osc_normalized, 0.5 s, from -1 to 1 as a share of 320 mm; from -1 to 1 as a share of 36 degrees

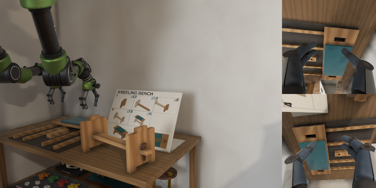R 596 81 927, 0 0 -100, -100 0 0, 65, tips 0 -42 146, 12 41 147, -12 41 147. L 644 434 919, 0 0 -100, 100 0 0, 65, tips 0 42 145, 12 -41 147, -12 -41 147. Base. Camera -372 -891 1169, 83 54 -14, 54 -84 -2

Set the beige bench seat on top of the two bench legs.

[0.000, 0.002, -0.165, 0.000, 0.000, 0.000, -0.04, 0.000, 0.000, 0.000, 0.000, 0.000, 0.000, 0.000, 0.000, 0.000, 0.001, 0.001, -0.163, 0.000, 0.000, 0.000, -0.04, 0.000, 0.000, 0.000, 0.000, 0.000, 0.000, 0.000, 0.000, 0.000, 0.000, 0.000, 0.000]
